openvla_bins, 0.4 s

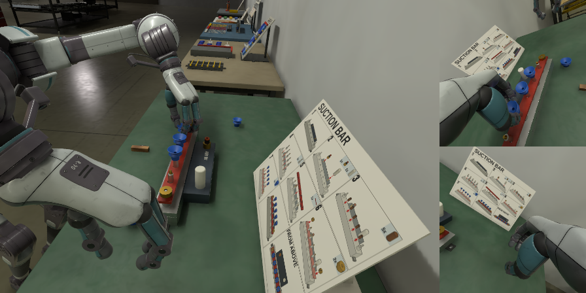R -132 143 344, -5 84 54, 100 7 -2, 38, tips 21 29 153, 34 87 155, 9 87 154. L -114 -63 763, -4 84 55, -72 -40 56, 25, tips 22 -34 153, 34 -77 154, 9 -81 154. Base. Camera 497, 5 -84 -54

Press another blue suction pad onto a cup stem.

128 128 128 128 128 128 81 128 128 128 128 128 128 128 128 128 128 133 131 128 128 128 21 128 128 128 128 128 128 128 128 128 128 128 128
